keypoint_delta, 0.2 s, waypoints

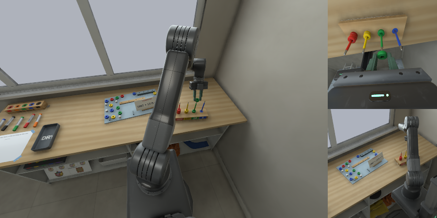R 231 594 607, 4 91 -42, 100 0 9, 29. Base. Head -11 49. Camera 764, 0 75 66, 100 0 0

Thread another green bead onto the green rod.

R501505500526500503469500497 B500500500 E501500
